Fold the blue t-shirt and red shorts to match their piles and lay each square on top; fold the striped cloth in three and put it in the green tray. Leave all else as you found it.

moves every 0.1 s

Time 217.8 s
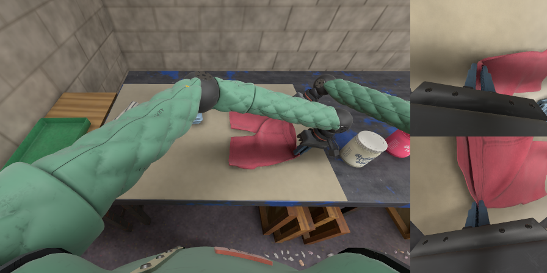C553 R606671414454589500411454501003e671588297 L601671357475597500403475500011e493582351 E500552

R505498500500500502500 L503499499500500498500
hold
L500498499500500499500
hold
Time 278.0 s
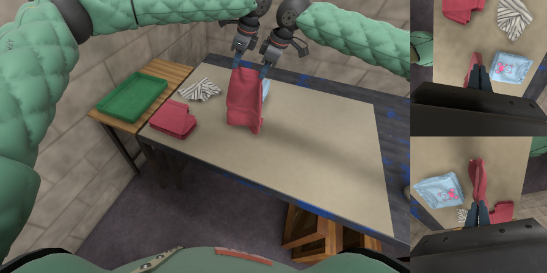C553 R552602398485599509458502409005e662562319 L528598409486599508542498591003e416539363 E500552

R485509493502500497500 L485510493502500497500e485509498
R482508492502500496500 L482511493502500496500
R481508492502500496500 L481510492502501496500
R480507491503501496500 L480510491502501496500
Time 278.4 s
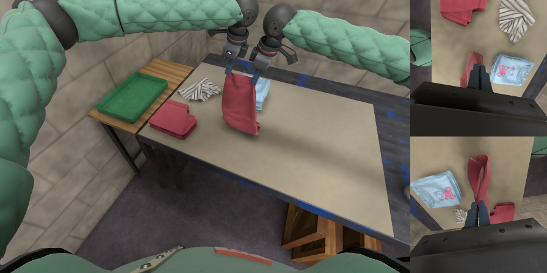C553 R546606395491599511458507409005e658564323 L521603406491599511542494590003e407542362 E500552

R480507491503501496500e486502514 L480509491503501496500
R480507489503500496500 L480510489503500496500
R480507488503500496500 L480510488503500496500
R482508487502500496500 L482510487502500496500
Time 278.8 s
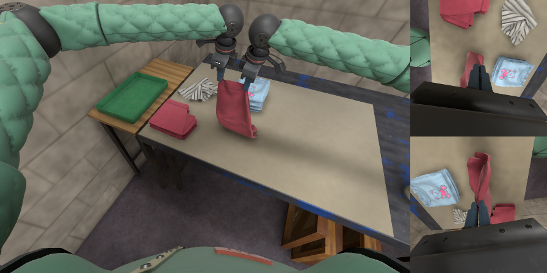C553 R539610392496599515458512410005e654564327 L515607403496599515542488590003e396545359 E500552

R484508487502500496500 L484511486501500496500
R485509486501500497500 L485512485501500497500
R485510484501500497500 L485512485501500497500
R485509483501500497500 L485511484501501497500
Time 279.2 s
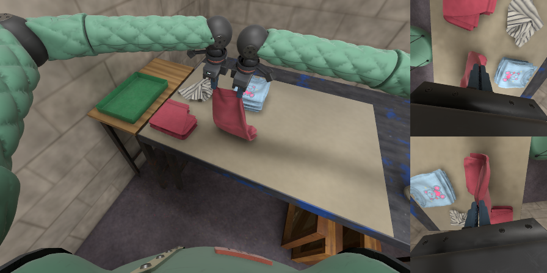C553 R533615386501599517458516410005e650566331 L508613397501599517542484590003e387550356 E500552

R485508483501500497500 L485511483501500497500e481509492
R485508483501500497500 L486511482500500497500
R487509483501500497500e486505510 L486511483500500497500
R488508483501500497500e488503509 L488511483501500497500
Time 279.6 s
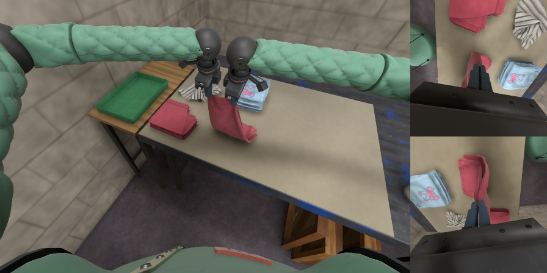C553 R528619379505598518459519411005e646568334 L503618390505598518541482589003e379552352 E500552

R488508482501500497500 L488511482501500497500
R489509482501500497500 L490510482
R491508484 L491509484500500498500
R495504489500500499500 L495505489
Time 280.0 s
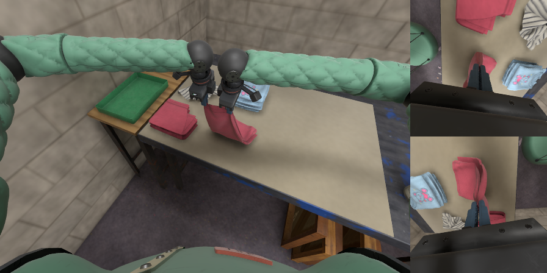C553 R524622373508598519459521411005e643570337 L499622384508598519540480589003e373556349 E500552

R498501495500500499500 L498501496500500499500
hold
L500499499
hold
hold
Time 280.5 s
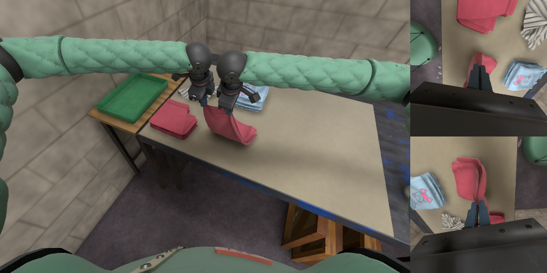C553 R524623372509598519459521411005e642570337 L499623383509598519540480589003e371557348 E500552

hold
R499499498 L499499498
R497502493500500500500 L497502493
R494506487 L494506487
R493508484499500500500 L493509484499500501500
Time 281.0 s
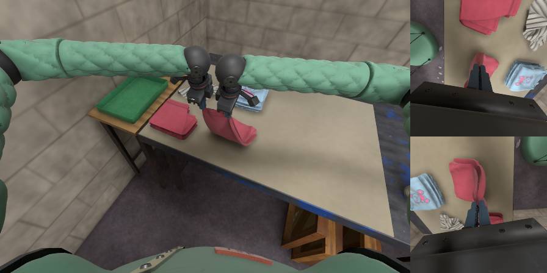C553 R522624370509598519459521411005e641571337 L498624381509598519540479589003e370558347 E500552

R492508485 L493509484
R493507486 L494508485
R494507486499500501500 L493508486499500500500
R494507486 L494507487
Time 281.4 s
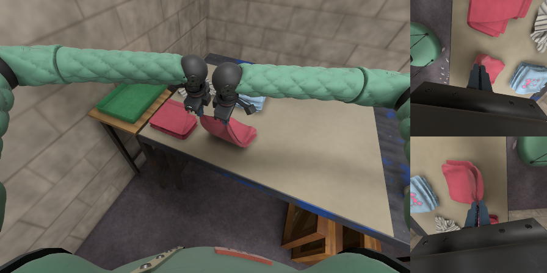C553 R520628364508598517459519411005e640574338 L495629375508598517541481589003e368560345 E500552

R494507487 L495506488499500500500
R495505489 L496505489
R496505490 L495505489
R496504491499499500500 L496504490
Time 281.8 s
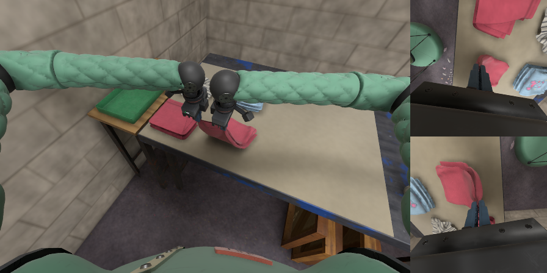C553 R518631360508598517459518411005e639577338 L493631371508598516541482589003e366562344 E500552

R496504492 L497503492499500501500
R498501495500500500500 L498501495
hold
hold
L500499499
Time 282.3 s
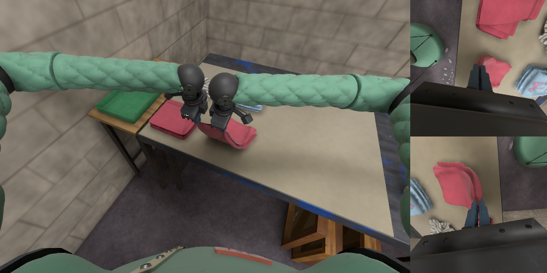C553 R517632358507598516459518410005e638578339 L492632369507599515541483590003e365562344 E500552

hold
hold
R500499498
L501499499
hold
R500499499
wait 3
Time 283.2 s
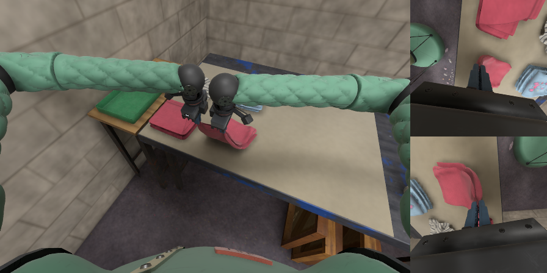C553 R517633358507598516459518410005e638578339 L493632369507599515541483590003e365563344 E500552

R499499497 L499499496
R498499494e498498502 L497499493
R496500490 L496500490
R495500488 L495500488e495501497
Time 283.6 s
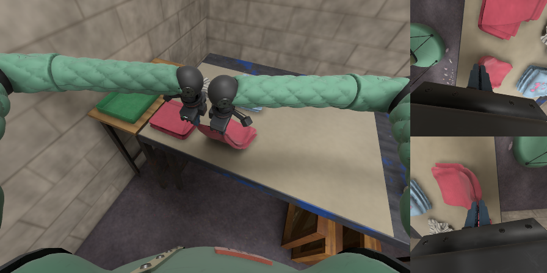C553 R516633356507598516459518410005e637578339 L492633367507599515541483590003e364563343 E500552

R494501485 L495501485e495501497
R493500483 L494500484e494502496
R493501482 L493501481e493504495
R492501481 L493501481e493504495
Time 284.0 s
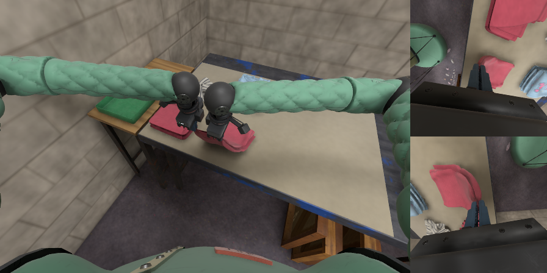C553 R514634349507598516459518410005e635579341 L489633360507599516541483590003e362563341 E500552

R493501482 L493502482e493503495
R493501483 L494501483
R494500485 L494500484
R495501486 L495501486
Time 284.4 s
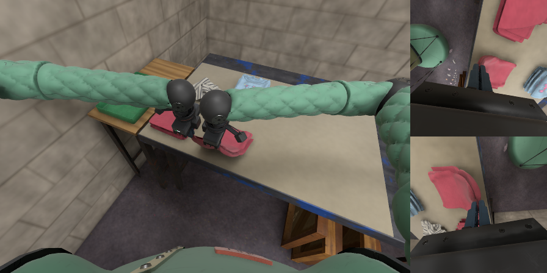C553 R511635343508598516459518410005e632582342 L486635354507599516541483590003e359564339 E500552

R496500489 L496500490
R498500492 L498500492
R499499495
hold
